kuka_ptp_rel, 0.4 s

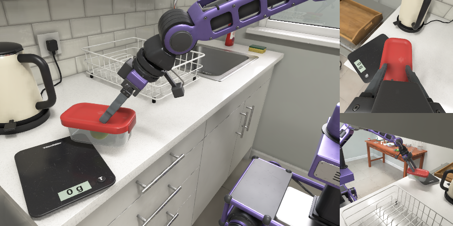R joints -65 37 -23 81 -2 30 27, 517 499 118, 54 26 -80, 43 -90 0, 52. Torso joints 91. Camera 121 823 405, 50 -71 -50, -80 -59 5

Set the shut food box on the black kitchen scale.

PTP_REL {A1 -6.41, A2 10.73, A3 -8.36, A4 -16.32, A5 -0.32, A6 14.35, A7 18.68}
GRIP(55.1)
